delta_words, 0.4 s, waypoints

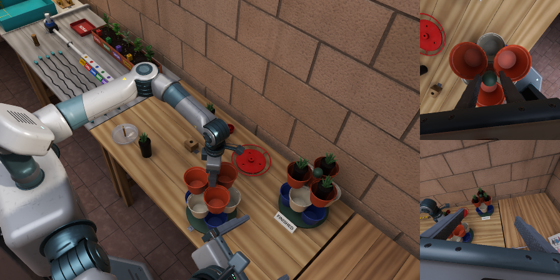R 119 681 287, 57 57 59, 54 29 -79, 128. L 34 1077 732, 0 100 0, -10 0 -100, 47. Base. Camera 1340, 2 76 65, 100 -2 0

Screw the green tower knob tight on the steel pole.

R right 0 tipaway 0 L up 1 ccw 57 B500500500
